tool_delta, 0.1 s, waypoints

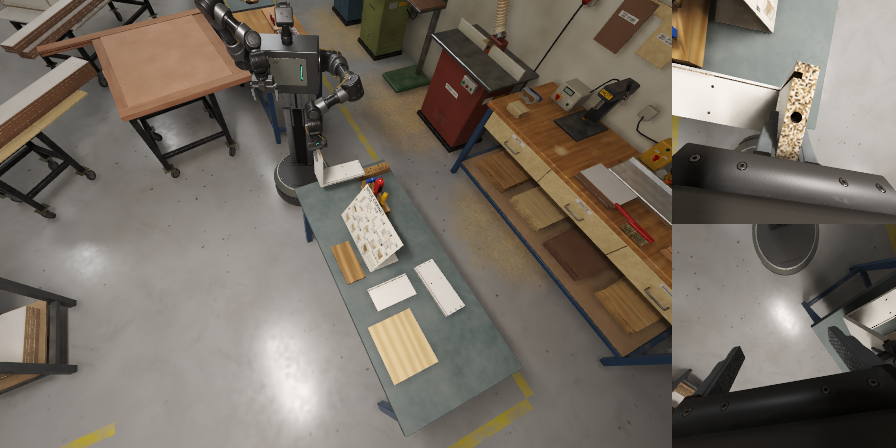R -345 1035 1340, 0 100 0, 100 0 0, 110. L -55 1272 1123, 11 94 -32, -94 -1 -35, 16. Base. Camera 1575, 3 88 48, 100 -4 0

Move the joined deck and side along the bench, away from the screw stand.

R501500499500500500500 L507589521501501501484 B500500500
